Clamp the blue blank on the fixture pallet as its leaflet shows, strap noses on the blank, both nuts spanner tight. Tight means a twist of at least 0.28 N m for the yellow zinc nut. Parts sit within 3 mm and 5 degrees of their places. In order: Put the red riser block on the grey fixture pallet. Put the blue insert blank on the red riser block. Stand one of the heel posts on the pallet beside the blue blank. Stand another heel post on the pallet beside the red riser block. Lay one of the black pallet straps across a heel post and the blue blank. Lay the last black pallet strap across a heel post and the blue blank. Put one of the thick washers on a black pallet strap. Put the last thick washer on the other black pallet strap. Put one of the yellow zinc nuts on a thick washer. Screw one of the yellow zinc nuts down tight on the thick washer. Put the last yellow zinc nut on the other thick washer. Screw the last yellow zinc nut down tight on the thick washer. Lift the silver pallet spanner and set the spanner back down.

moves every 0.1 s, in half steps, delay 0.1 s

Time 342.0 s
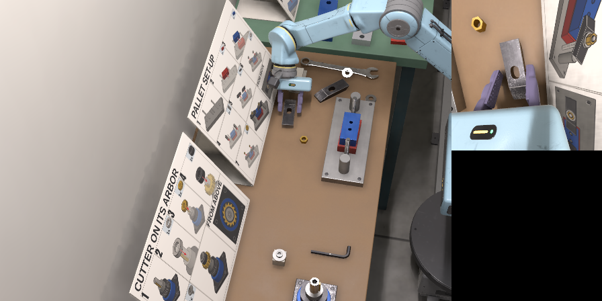C554 R516904568491578438401500513042e592829583

R504504498500500500460
hold
hold
hold
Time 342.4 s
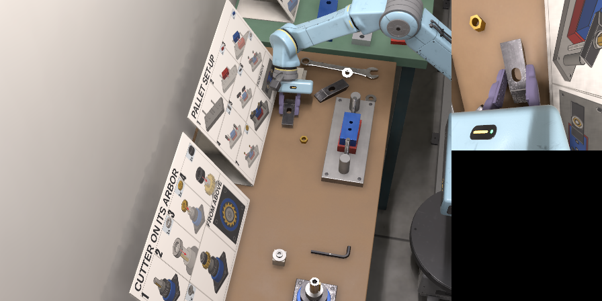C554 R517905568492578438401500513032e592829583

hold
hold
R501484498
R506466492
R521448475
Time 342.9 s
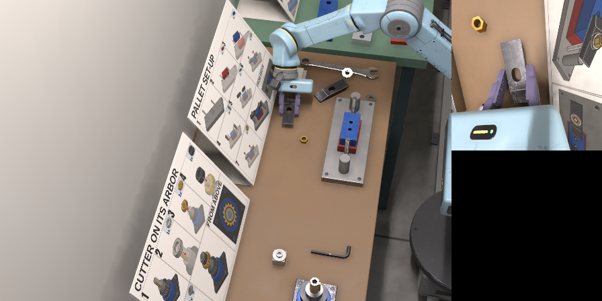C554 R517903567492578438401500513032e593828583

R536438460500502500500
R546436448500504500500
R553440440
R554448436498502499500
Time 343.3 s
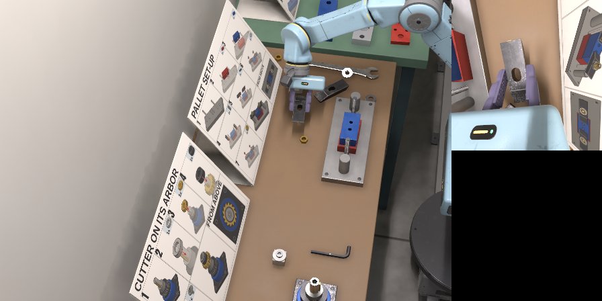C554 R525891558490578439401499515032e602817577

R555450434498504499500
R559454432
R559458432500502500500
R558462431500504500500
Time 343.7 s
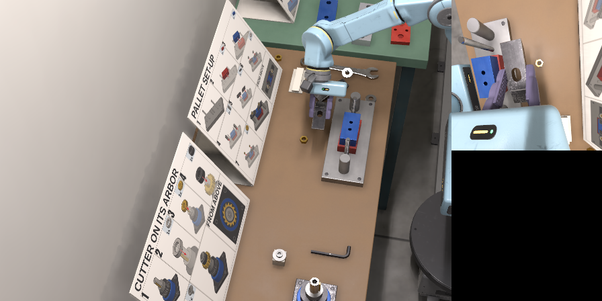C554 R538881543489578439401500517032e615806568

R559466429
R555478437500502500500
R544490451501502498500
R531502466500502497500
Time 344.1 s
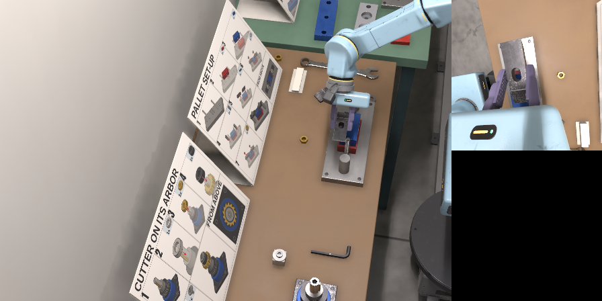C554 R550875529487578439402499520032e629799562

R517510480
R505510494
hold
R502498501
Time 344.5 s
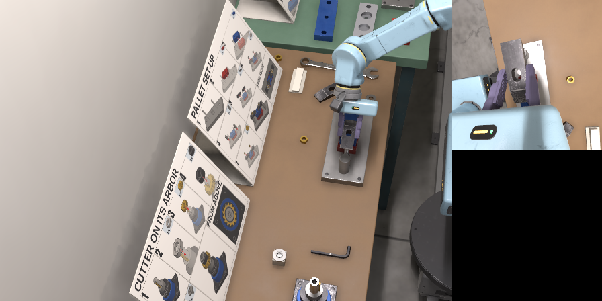C554 R554877525488579439402500520032e632798560

R500498500
hold
R500500500
R500504500
R500506497499500502500
R500504497
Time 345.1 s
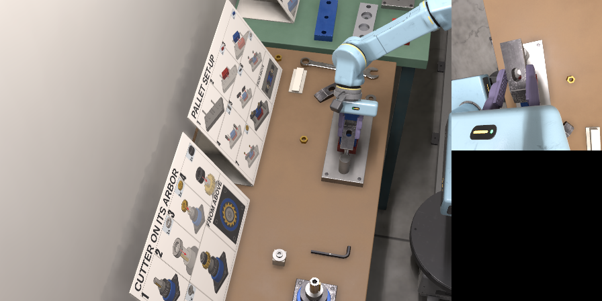C554 R554877525488579439402500520032e632798560

R500506500500500500500
R500508500
R500510500
R502508501
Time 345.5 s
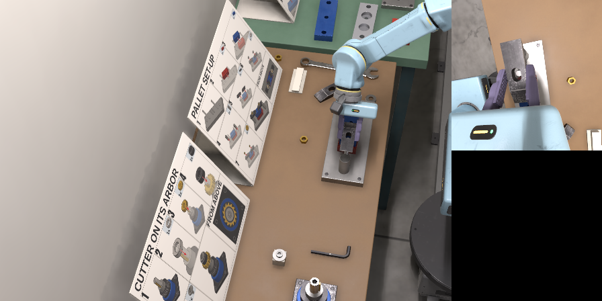C554 R553879524487578439402500520032e631798560

R502508501
R500510500
R500510500
R500508500
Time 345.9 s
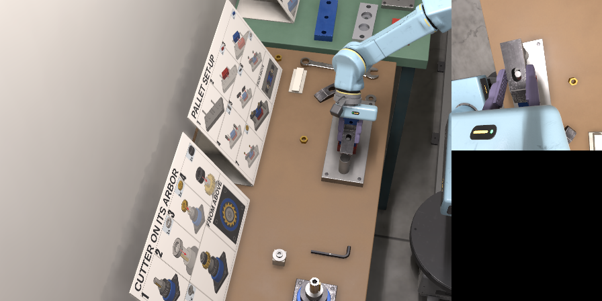C554 R553881524487578439402500520032e630798560

R502508501
R500508500
R500508500
R500510500
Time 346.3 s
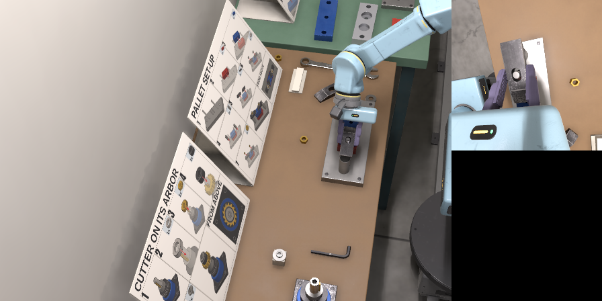C554 R553883524487578439402500520032e629799560

R502510501
R502508501
R500508500
R500508500
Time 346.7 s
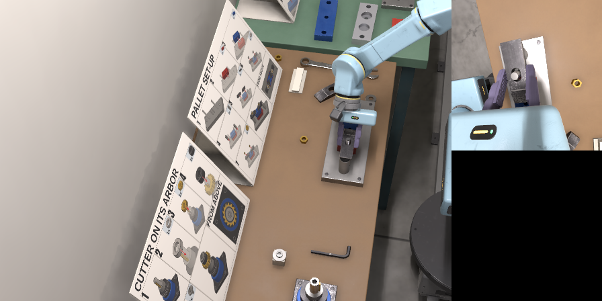C554 R554886524487578439402500520032e628799560

R500504500
hold
hold
R500502500502500501514
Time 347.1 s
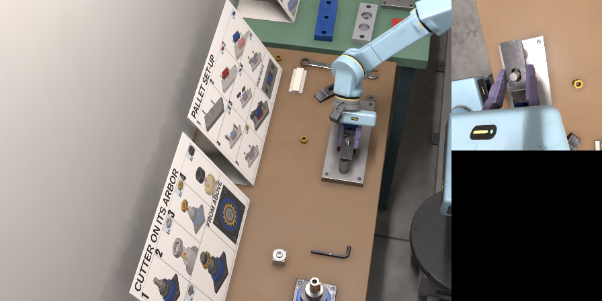C554 R553887524487578439402500520032e627800560

R500502500502500501509
R497500500
R494494500
R496484502
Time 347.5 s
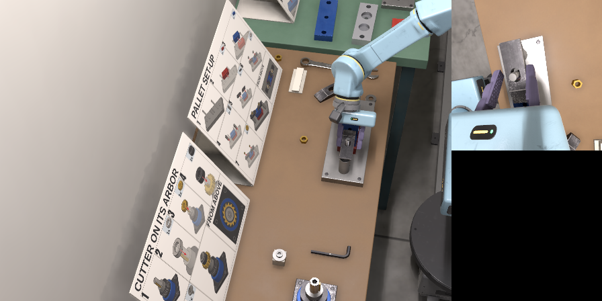C554 R553887524487578439402499520041e627800560

R497476503500496500500
R493474512503480500500
R485480524508462499500
R485488537511446499500
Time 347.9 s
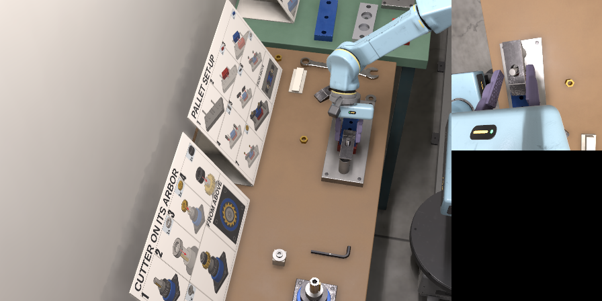C554 R552882526494580440400499510041e627800561

R491494548513436500500
R495502559516432503500
R498506561519430505500
R498508556530440514500
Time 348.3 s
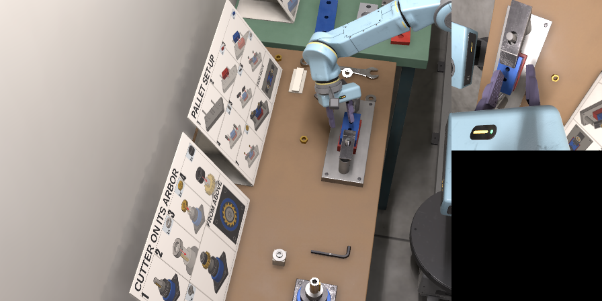C554 R550881538518586452407499462041e617805565

R497510550538450524500
R500510552532444524500
R500514562521432518500
R504518576511420512500
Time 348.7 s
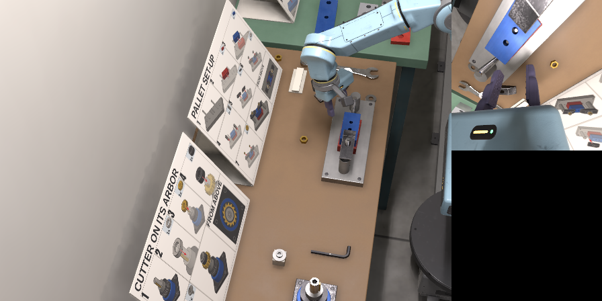C554 R549883550519597482433499426041e616805564

R507522582505412504500
R509528589501406498500
R512534588501402498500
R516538587500406500500
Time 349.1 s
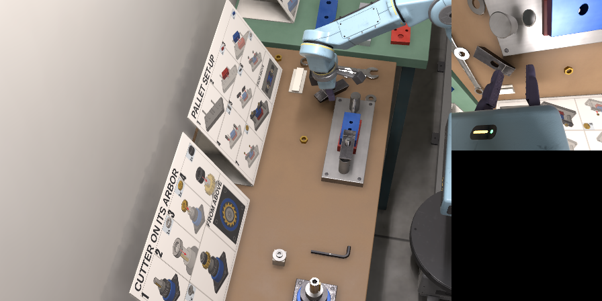C554 R551888568522598499494500400041e615806569

R516538574500420500500
R517532551499442502500
R515526528499462504500
R510514513500480503500
